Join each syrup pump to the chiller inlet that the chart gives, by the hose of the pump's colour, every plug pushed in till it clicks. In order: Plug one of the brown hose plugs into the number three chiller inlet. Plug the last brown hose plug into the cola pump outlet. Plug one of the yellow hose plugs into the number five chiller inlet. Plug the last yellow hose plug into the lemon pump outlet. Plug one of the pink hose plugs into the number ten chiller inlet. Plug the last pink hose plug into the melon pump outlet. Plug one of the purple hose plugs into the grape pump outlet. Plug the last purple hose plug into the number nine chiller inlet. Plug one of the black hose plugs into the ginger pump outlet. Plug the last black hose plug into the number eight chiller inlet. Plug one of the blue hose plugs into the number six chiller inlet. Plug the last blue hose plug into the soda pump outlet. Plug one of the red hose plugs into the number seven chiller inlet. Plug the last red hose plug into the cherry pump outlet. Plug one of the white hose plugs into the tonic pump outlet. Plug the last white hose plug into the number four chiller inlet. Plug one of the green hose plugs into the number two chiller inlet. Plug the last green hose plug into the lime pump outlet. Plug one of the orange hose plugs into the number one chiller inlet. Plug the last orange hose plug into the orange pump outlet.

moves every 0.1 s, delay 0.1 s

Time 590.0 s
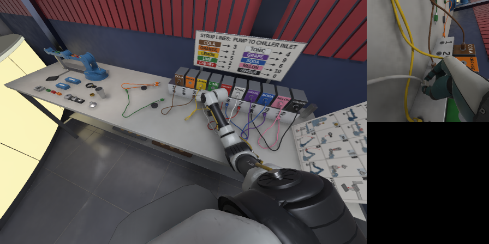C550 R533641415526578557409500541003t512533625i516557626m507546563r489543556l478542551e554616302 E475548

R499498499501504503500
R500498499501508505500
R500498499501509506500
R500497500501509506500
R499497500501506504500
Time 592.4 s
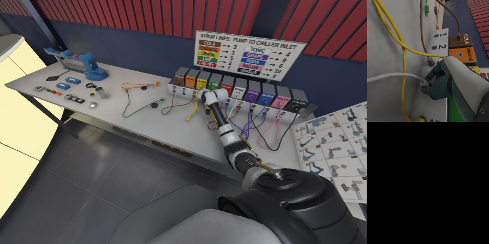C550 R535641419525579555414492551003t514533625i516557626m507546563r489543556l478542551e553615304 E475548

Rt505535484i507466482
Rt506538482i507464479
R501498501500499500500t506539481i508462478
R503498502500496500500t506540480i508462477
R505498503501494500500i508462477
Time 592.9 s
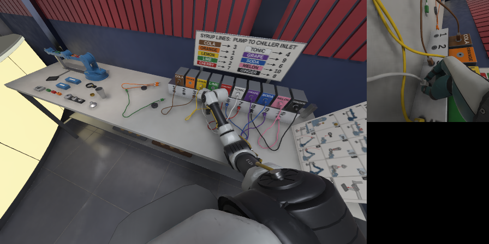C550 R535641419525580555414492551003t514533625i516556626m507546563r489543556l478542551e553615304 E475548

R505498505501492499500
R505499505501492499500
R505499505501492499500
R506499506501493500500
R506499507501494500500
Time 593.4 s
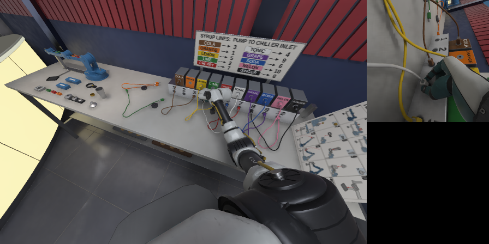C550 R536641421518579559408491539003t515534625i516557626m507546563r489543556l478542551e557612307 E475548

R505499507501496499500
R505499506501498499500
hold
hold
R504500507501498499500
